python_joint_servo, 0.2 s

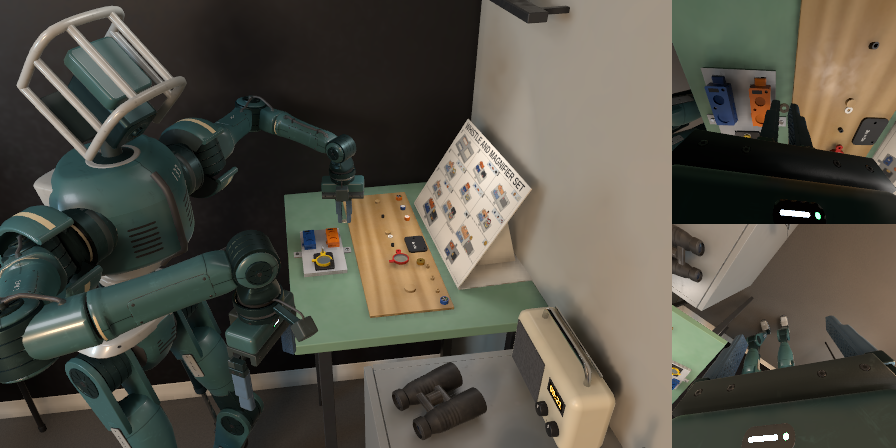R joints 111 43 -97 89 -75 98 -133, 495 -223 259, 0 0 -100, 0 -100 0, 110. L joints 103 106 -113 117 82 -83 123, 281 494 68, 1 1 -100, 93 36 1, 13. Torso joints 464. Base. Camera 871 -718 904, -38 75 -54, 90 43 -4
right.servo_j([1.930, 0.746, -1.686, 1.555, -1.309, 1.706, -2.329])
right.gripper.move(0.110)
left.servo_j([1.802, 1.854, -1.965, 2.036, 1.424, -1.444, 2.145])
left.gripper.move(0.013)
torso.move(0.464)
base.move(0.000, 0.000, 0.000)

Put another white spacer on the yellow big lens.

right.servo_j([1.930, 0.745, -1.686, 1.554, -1.309, 1.705, -2.330])
left.servo_j([1.795, 1.820, -1.997, 2.212, 1.400, -1.434, 2.314])
left.gripper.move(0.011)
